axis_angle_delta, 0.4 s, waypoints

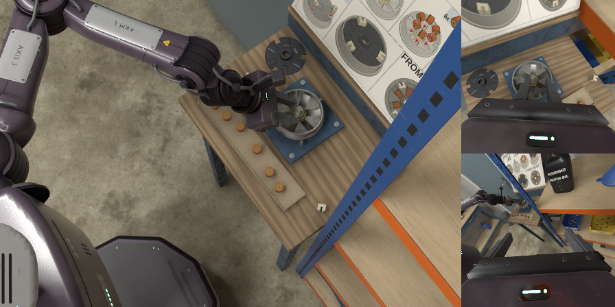R 348 -391 316, 52 69 -51, 54 -72 -43, 110. L 596 156 103, 61 -26 -75, -40 -92 0, 30. Base. Camera 332 -192 1291, 9 26 -96, 89 -46 -4

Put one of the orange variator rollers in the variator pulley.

right position: 0.0 0.0 0.0; rotation: -0.93 0.14 -0.34 0.1
left position: -9.6 -1.3 -4.9; rotation: -0.32 -0.68 -0.66 11.3
